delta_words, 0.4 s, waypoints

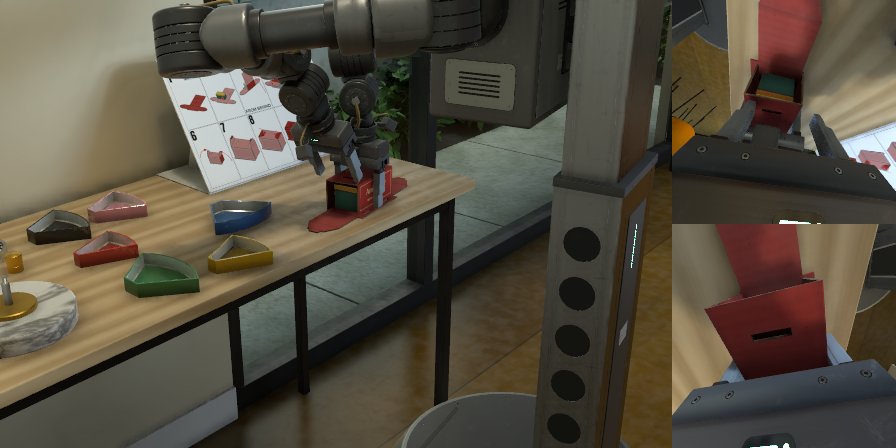R 35 609 1609, -1 100 0, 84 1 -54, 75. L -7 542 1575, 27 88 39, -84 1 55, 77. Base. Camera 624, -1 38 92, 100 2 0

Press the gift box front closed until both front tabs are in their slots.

R right 1 up 1 near 1 tipaway 0 open 10 L up 2 tipleft 1 B500500500
